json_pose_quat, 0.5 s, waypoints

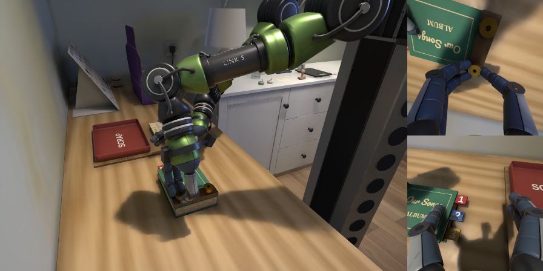R 545 40 52, 76 34 -56, 46 -88 9, 119, tips 0 -69 146, 12 68 147, -12 68 147. L 522 228 60, 4 -7 -100, -42 90 -8, 14, tips 0 17 145, 12 -15 146, -12 -13 145. Base. Camera 543 636 423, -15 -87 -47, -99 16 2
{"right": {"position": [0.545, 0.040, 0.052], "rotation": [0.075, -0.852, -0.231, -0.464], "gripper": 0.119, "thumb": [0.000, -0.069, 0.146], "index": [0.012, 0.068, 0.147], "middle": [-0.012, 0.068, 0.147]}, "left": {"position": [0.522, 0.228, 0.060], "rotation": [0.014, -0.218, 0.975, -0.039], "gripper": 0.014, "thumb": [0.000, 0.017, 0.145], "index": [0.012, -0.015, 0.146], "middle": [-0.012, -0.013, 0.145]}, "base": [0.000, 0.000, 0.000]}

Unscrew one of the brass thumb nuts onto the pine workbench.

{"right": {"position": [0.542, 0.038, 0.043], "rotation": [0.050, -0.852, -0.242, -0.462], "gripper": 0.116, "thumb": [0.000, -0.065, 0.147], "index": [0.012, 0.068, 0.146], "middle": [-0.012, 0.068, 0.146]}, "left": {"position": [0.519, 0.225, 0.061], "rotation": [0.029, -0.737, 0.675, -0.025], "gripper": 0.000, "thumb": [0.000, 0.001, 0.138], "index": [0.012, -0.003, 0.141], "middle": [-0.012, -0.004, 0.141]}}
